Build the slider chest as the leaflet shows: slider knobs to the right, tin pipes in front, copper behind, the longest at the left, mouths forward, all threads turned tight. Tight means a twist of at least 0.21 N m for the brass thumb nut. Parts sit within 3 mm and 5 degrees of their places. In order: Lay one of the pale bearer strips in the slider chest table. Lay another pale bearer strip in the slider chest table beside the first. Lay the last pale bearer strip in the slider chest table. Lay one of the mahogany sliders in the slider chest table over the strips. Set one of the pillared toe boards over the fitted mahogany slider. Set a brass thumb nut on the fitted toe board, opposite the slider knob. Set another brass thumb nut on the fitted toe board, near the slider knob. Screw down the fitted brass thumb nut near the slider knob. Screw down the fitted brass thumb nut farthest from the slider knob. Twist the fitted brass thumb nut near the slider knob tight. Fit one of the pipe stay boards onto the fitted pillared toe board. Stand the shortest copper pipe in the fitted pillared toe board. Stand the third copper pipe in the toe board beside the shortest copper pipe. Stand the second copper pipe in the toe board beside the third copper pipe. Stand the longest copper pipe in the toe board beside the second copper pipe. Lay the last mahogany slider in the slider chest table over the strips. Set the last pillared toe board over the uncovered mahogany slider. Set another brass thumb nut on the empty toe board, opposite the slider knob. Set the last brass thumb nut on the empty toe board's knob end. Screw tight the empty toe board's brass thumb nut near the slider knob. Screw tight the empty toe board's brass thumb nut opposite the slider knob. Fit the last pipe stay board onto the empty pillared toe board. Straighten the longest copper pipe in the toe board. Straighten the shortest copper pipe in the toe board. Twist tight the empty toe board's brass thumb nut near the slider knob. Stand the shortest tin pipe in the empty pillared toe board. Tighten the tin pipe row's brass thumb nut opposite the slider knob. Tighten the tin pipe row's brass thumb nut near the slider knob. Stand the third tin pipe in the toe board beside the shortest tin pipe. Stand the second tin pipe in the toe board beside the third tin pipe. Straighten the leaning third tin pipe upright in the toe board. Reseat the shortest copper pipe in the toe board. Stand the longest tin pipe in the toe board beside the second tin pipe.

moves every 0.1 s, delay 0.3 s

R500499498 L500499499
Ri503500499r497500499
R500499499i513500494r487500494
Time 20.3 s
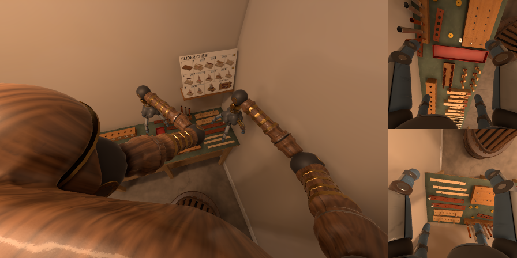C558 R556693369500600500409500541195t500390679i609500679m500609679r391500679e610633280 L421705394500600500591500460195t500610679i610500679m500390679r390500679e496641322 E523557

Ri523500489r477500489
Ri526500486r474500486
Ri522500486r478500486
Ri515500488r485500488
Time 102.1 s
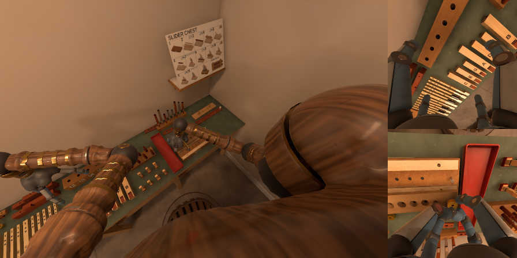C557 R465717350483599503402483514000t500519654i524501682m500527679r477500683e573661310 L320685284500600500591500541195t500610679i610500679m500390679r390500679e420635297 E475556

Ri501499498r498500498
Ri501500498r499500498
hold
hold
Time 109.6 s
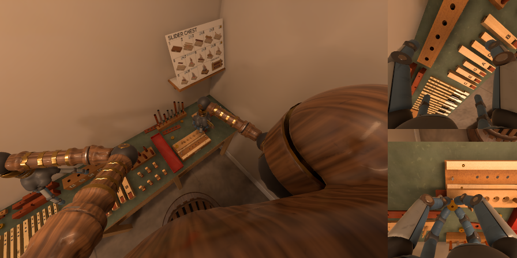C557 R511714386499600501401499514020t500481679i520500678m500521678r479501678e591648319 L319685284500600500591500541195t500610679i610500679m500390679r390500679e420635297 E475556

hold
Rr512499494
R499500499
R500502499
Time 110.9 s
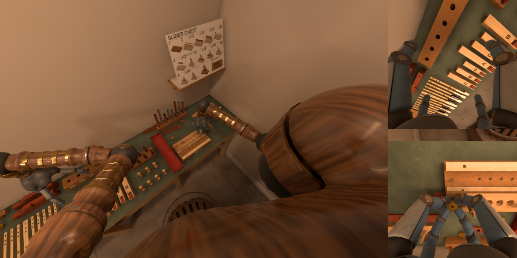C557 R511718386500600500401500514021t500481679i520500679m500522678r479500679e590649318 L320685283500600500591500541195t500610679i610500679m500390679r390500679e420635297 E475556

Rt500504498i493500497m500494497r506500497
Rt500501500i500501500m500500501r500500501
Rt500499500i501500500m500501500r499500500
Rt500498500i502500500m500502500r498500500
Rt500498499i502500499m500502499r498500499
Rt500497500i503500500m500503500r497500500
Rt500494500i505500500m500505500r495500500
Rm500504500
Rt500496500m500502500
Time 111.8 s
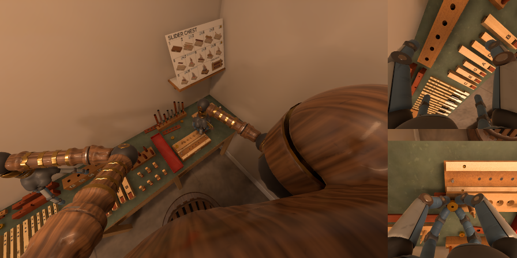C557 R511719386500600500401500514026t500478679i522500678m500524678r477501679e590649318 L320685283500600500591500541195t500610679i610500679m500390679r390500679e420635297 E475556

Ri502500500r499499500
R500495499
R500487499
R500479499e503493508
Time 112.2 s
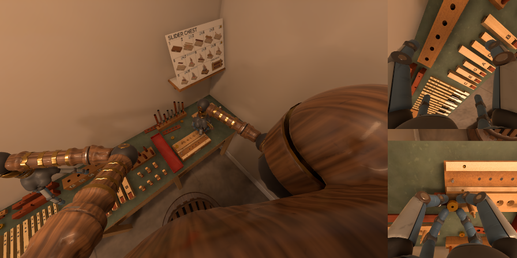C557 R511719386500600500401500514036t500473679i527500679m500528678r472501679e590649318 L320685283500600500591500541195t500610679i610500679m500390679r390500679e420635297 E475556

R500475499e503492509
R500479499e501494508
R500489499
hold
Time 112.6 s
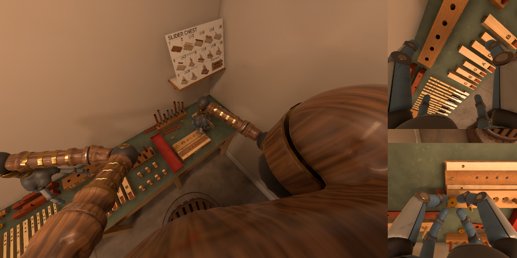C557 R512712386500600500401500514036t500472679i528500679m500528678r472500679e592648319 L320685283500600500591500541195t500610679i610500679m500390679r390500679e420635297 E475556

hold
Rt500499500i501500501m500500501r499500501
Rt500488504i517500506m500511504r483500506
Rt500462508i556500508m500538508r444500507
Rt500441505i595500491m500564504r405500491
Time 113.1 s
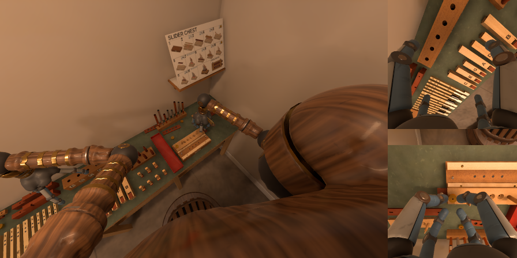C557 R512708386500600500401500514036t500472679i528500679m500528678r472500679e592646320 L320685283500600500591500541195t500610679i610500679m500390679r390500679e420635297 E475556

Rt500439498i594500477m500569496r406500478
Rt500454492i562500476m500549492r438500477
Rt500474493i527500485
Ri514500490r487500490
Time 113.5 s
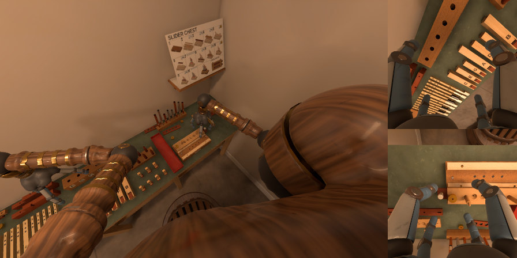C557 R512708386500600500401500514104t500437687i577500688m500561687r423500687e592646320 L320685283500600500591500541195t500610679i610500679m500390679r390500679e420635297 E475556

Ri509500493r492500493
Rr493500494
Rt500502500m500499500
R501499500500505500500t500512500m500494500
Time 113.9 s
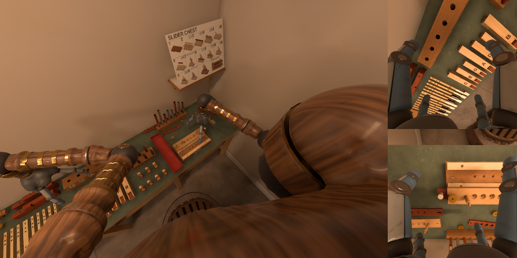C557 R512708386500600500401500514195t500390679i641500662m500609679r359500662e592646320 L320685283500600500591500541195t500610679i610500679m500390679r390500679e420635297 E475556

R502499501500513500500t500513500m500488500
R503499502500518500500t500511500m500488500
R504499502501519500500t500507500m500489500
R504499502501519500500t500505500m500489500
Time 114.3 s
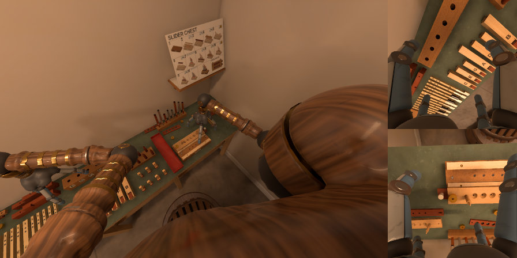C557 R512708386500600500402500519188t500397679i645500659m500605679r354500657e592647320 L320685283500600500591500541195t500610679i610500679m500390679r390500679e420635297 E475556

R504499502500518500500t500505500m500489500
R504499502500518500500t500506500m500489500
R504499502500519500500t500507500m500488500
R503500501500519500500t500508500m500488500e493505497
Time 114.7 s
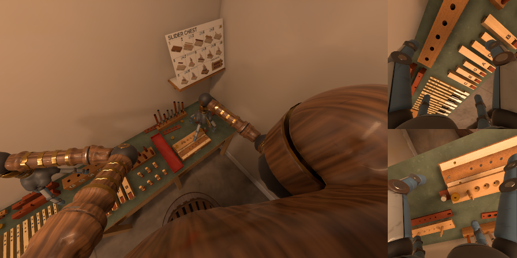C557 R513708388500600500412500547163t500407679i645500659m500590679r354500657e589651317 L320685283500600500591500541195t500610679i610500679m500390679r390500679e420635297 E475556

R503502501501518499500t500508500m500488500
R502508501501515499500t500508500m500488500
R501515500500511500500t500508500m500488500
R500519499500507500500t500508500m500488500
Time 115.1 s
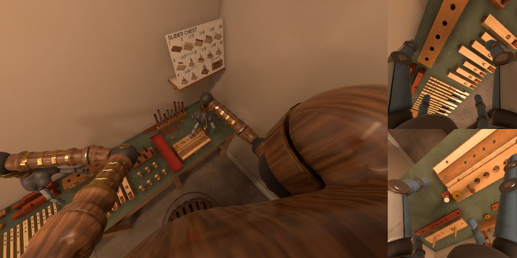C557 R515708389500600500429500570141t500416679i645500659m500576679r354500657e586654314 L320685283500600500591500541195t500610679i610500679m500390679r390500679e420635297 E475556

R500520499t500508500m500488500
R500514499t500508500m500488500
Rt500511500m500488500
Rt500512500m500488500
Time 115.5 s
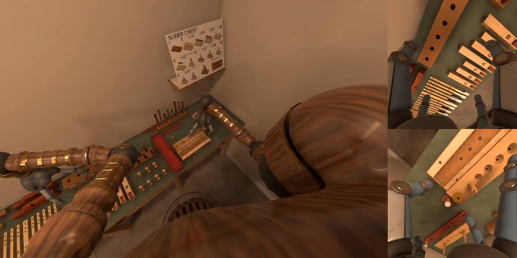C557 R515716389500600500440500580117t500426679i645500659m500563679r354500657e583657311 L320685283500600500591500541195t500610679i610500679m500390679r390500679e420635297 E475556

Rt500512500m500488500
Rt500512500m500487500
Rt500513500m500487500
Rt500513500m500487500
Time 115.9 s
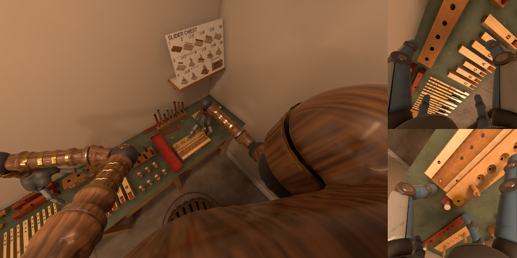C557 R515718389500600500440500580093t500437679i645500659m500550679r354500657e582658309 L320685283500600500591500541195t500610679i610500679m500390679r390500679e420635297 E475556

Rt500513500m500487500
Rt500513500m500487500
Rt500513500m500488500
Rt500513500m500493499
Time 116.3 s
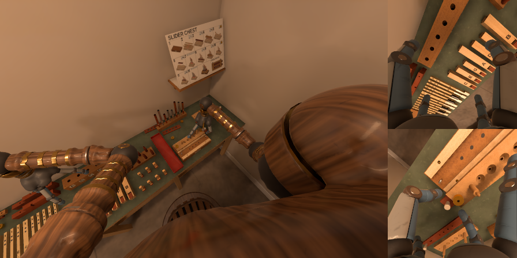C557 R515718389500600500440500580059t500455679i645500659m500534679r354500657e582658309 L320685283500600500591500541195t500610679i610500679m500390679r390500679e420635297 E475556

Rt500513500m500495499
Rt500505499m500497498
Rt500505497i499500500m500490495r502500502
Rt500503500i501500499m500499500r501500500
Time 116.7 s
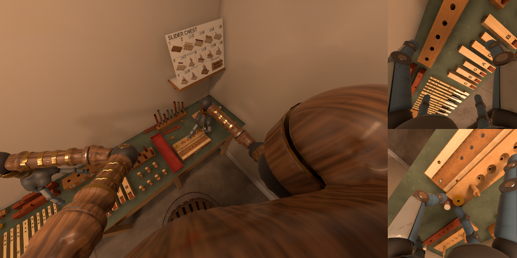C557 R515718389500600500440500580031t500471679i645500659m500522679r354500657e582658309 L320685283500600500591500541195t500610679i610500679m500390679r390500679e420635297 E475556

R497499501t500505499i501500499m500495498
R492499505t500511495i500499500m500488493r503500502
R489499500t500517490i496500503m500477485r505500504
R489499488t500499501i504500497m500503502r495500495
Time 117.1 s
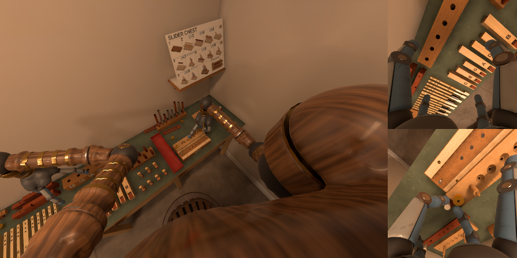C557 R515718389500600500440500580019t500478678i642500661m500516677r356500660e582658309 L320685283500600500591500541195t500610679i610500679m500390679r390500679e420635297 E475556

R483499483t500504498i503500497m500503502r495500495
R474499485t500505497i500500499m502504503r498500498e490502502
R479501483t500508496i494500504m507502502r503500502e494503499
R492501477i494500505m512502502r504500503
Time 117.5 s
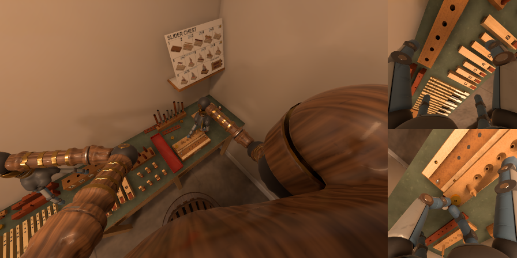C557 R512718388501600500440500580003t500481677i639500663m496504670r363500665e580658310 L319685283500600500591500541195t500610679i610500679m500390679r390500679e420635296 E475556

R502501483i497500502m517500502r503500502
R506503498t500504498i499500501r501500501
R510504505m522494499
R517504504t500498502i497500501m518498501
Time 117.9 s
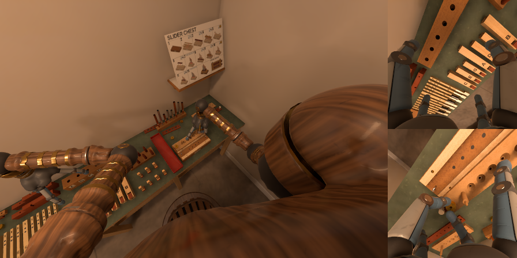C557 R510717384501600502440499580009t500485675i631500670m478513673r370500670e580660308 L319685283500600500591500541195t500610679i610500679m500390679r390500679e420635296 E475556

R512505507t500499501i499500501m513495498
R496504514i498500501
R487501508t500496503i517500486m504510505r483500486
R486499492
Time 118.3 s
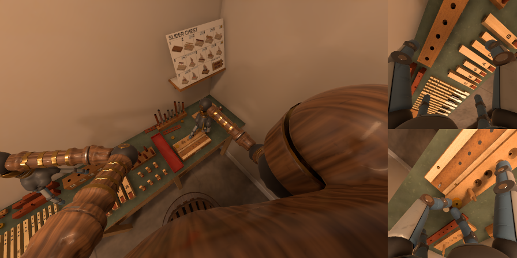C557 R516717387500600501440500580008t500485676i629500671m495512675r371500671e583659307 L320685284500600500591500541195t500610679i610500679m500390679r390500679e420635297 E475556

R483499484t500498502i519500485m500509505
R477500486r490500491e491502501
R485500487t500505498e496502498
R503500482t500507497i503500497r495500496e504506486
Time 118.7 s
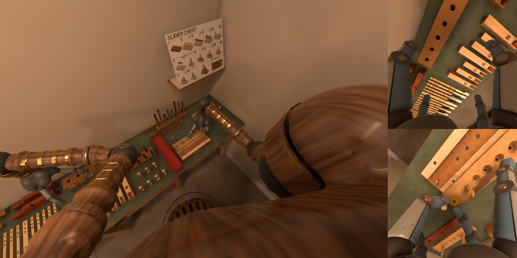C557 R512718389501600500440501580018t500479679i635500667m500517677r362500665e580658310 L319685283500600500591500541195t500610679i610500679m500390679r390500679e420635296 E475556

R514499489r495500496
R514498505t500501499r497500497
R515499512m499499499r499500499
R520500510i503500497m495498499r499500499
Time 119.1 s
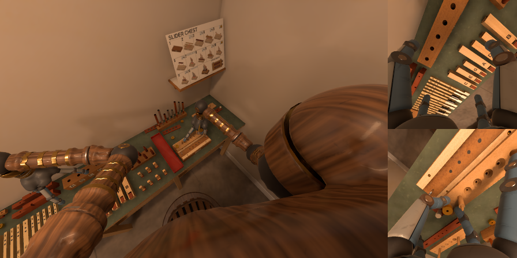C557 R509718382500600500440500580020t500480679i645500658m500520679r356500659e580660307 L320685283500600500591500541195t500610679i610500679m500390679r390500679e421635296 E475556

R514500511
R499499516m494491496
R488499509i504500496m497494497
R486499493m500499499
